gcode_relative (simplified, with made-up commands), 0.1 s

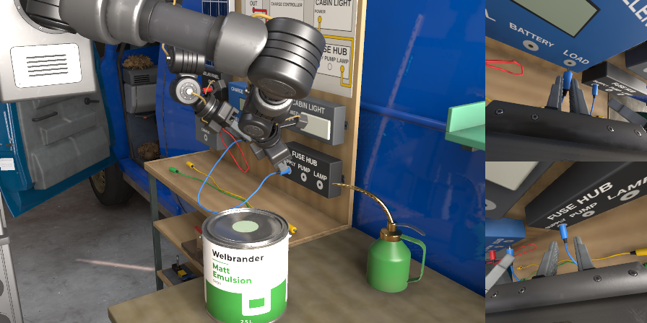R 553 -194 977, 57 41 -72, 0 -87 -50, 27. L 556 -37 1001, 72 -24 -65, 0 -94 34, 12. Base. Camera -139 -1157 1387, 49 81 -33, 85 -52 -1

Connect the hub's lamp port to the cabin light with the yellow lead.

T2 G91 G1 X2.4 Y0.4 Z0.1 A0.0 B0.0 C0.0 S0.4
